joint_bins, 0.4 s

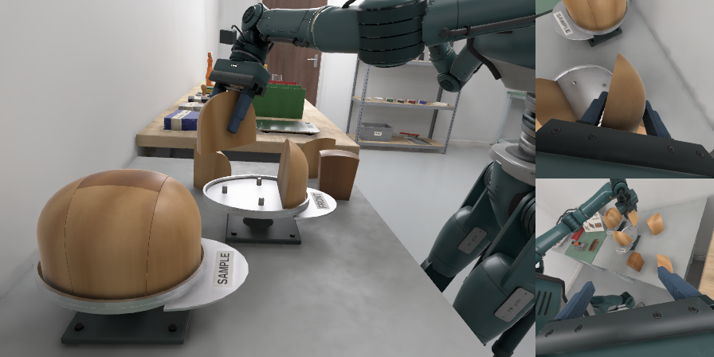R joints 0 56 32 143 -68 82 6, 299 -202 373, 30 77 -56, 77 -54 -34, 110. L joints 73 19 -74 65 -137 101 105, 612 213 184, 21 44 -87, 91 -42 0, 57. Torso joints 467. Base. Camera 366 857 326, 21 -92 -34, -97 -25 7

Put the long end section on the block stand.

128 128 128 128 128 128 128 255 131 124 119 105 143 137 170 111 127 128 128 128
